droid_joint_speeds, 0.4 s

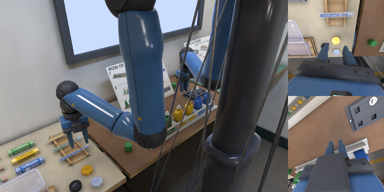R joints 31 1 98 1 -99 -12, 390 -397 102, 0 1 -100, -31 -95 -1, 19. L joints 20 -13 120 0 -107 147, 334 308 149, 1 0 -100, -22 -97 0, 45. Torso joints 831. Base. Camera -326 531 710, 66 -57 -49, -66 -75 -2

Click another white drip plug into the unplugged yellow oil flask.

[0.41, 0.61, -1.01, 0.01, 0.40, -0.54, 0.80, 0.00, 0.00, 0.00, 0.00, 0.00, 0.00, 0.52, 0.000, 0.000, 0.000, 0.000]
